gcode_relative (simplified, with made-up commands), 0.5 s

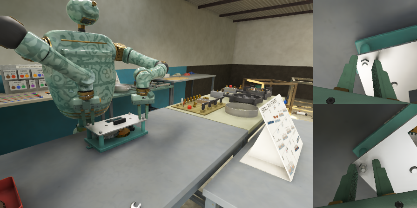R 305 -130 97, 1 0 -100, 47 88 0, 25. L 429 106 97, 1 0 -100, -50 -87 0, 25. Base. Camera 1049 -484 399, -64 72 -26, 74 67 1

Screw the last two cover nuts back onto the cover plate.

T1 G91 G1 X-0.2 Y-0.5 Z-0.1 A-0.2 B0.3 C60.6 S0.5
T2 G91 G1 X-0.6 Y-0.5 Z-0.2 A-0.2 B0.2 C60.4 S0.0
